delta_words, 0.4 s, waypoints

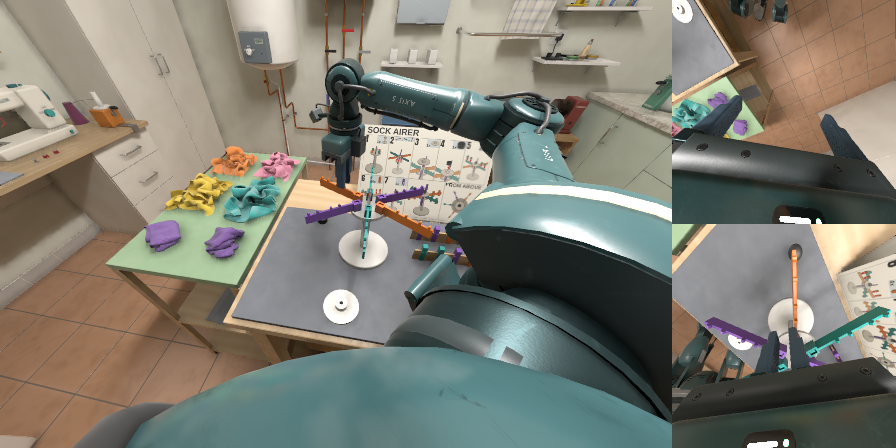R 18 302 467, 1 100 0, 50 0 86, 15. L -409 37 31, 0 100 0, -74 0 -67, 110. Base. Head -42 44. Camera 544, 0 69 72, 100 0 0

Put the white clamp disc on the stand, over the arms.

R left 1 down 1 away 1 L left 1 down 1 away 1 tipaway 0 B483484528 E501500
